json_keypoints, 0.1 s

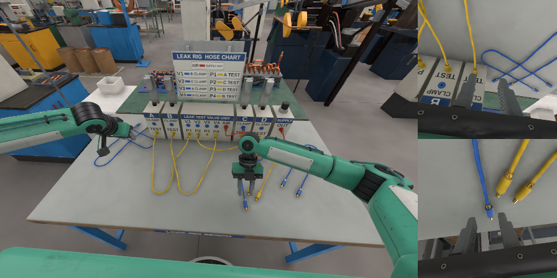R 427 -120 873, -50 -3 -87, 6 -100 0, 34. L 573 377 1007, 50 -1 -87, 1 100 0, 35. Base. Camera 136 7 1462, 70 5 -71, 7 -100 0
{"right": {"points": [486.9, -116.6, 977.3, 425.7, -92.8, 873.3, 428.7, -146.7, 873.2]}, "left": {"points": [513.4, 377.7, 1111.0, 573.7, 404.1, 1007.0, 573.1, 349.6, 1007.1]}, "base": [0.0, 0.0, 0.000]}

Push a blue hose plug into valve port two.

{"right": {"points": [487.5, -117.3, 973.7, 425.0, -93.5, 870.5, 427.9, -147.5, 870.5]}}
